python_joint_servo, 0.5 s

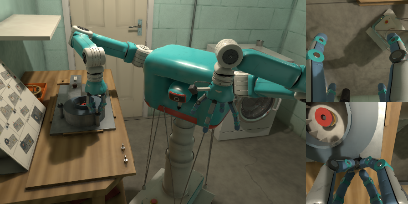R joints 105 61 -82 103 -71 88 154, 458 -196 110, 0 0 -100, 1 100 0, 16, tips 0 -15 123, 16 0 123, 0 14 123, -16 0 124. L joints 105 75 -65 109 -62 105 -27, 394 262 209, 0 0 -100, 0 -100 0, 126, tips 0 73 123, 73 0 123, 0 -73 123, -73 0 123. Torso joints 340. Base. Camera 1054 435 603, -75 -46 -47, -55 83 6
right.servo_j([1.829, 1.060, -1.424, 1.791, -1.237, 1.541, 2.684])
right.gripper.move(0.016)
right.move_thumb(0.000, -0.015, 0.123)
right.move_index(0.016, 0.000, 0.123)
right.move_middle(0.000, 0.014, 0.123)
right.move_ring(-0.016, 0.000, 0.124)
left.servo_j([1.829, 1.303, -1.131, 1.910, -1.084, 1.827, -0.471])
left.gripper.move(0.126)
left.move_thumb(0.000, 0.073, 0.123)
left.move_index(0.073, 0.000, 0.123)
left.move_middle(0.000, -0.073, 0.123)
left.move_ring(-0.073, 0.000, 0.123)
torso.move(0.340)
base.move(0.000, 0.000, 0.000)

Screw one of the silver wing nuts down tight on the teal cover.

right.servo_j([1.827, 1.050, -1.399, 1.773, -1.233, 1.567, 2.506])
right.gripper.move(0.030)
right.move_thumb(0.000, -0.022, 0.123)
right.move_index(0.022, 0.000, 0.122)
right.move_middle(0.000, 0.022, 0.123)
right.move_ring(-0.022, 0.000, 0.122)
left.servo_j([1.829, 1.304, -1.131, 1.911, -1.084, 1.826, -0.471])
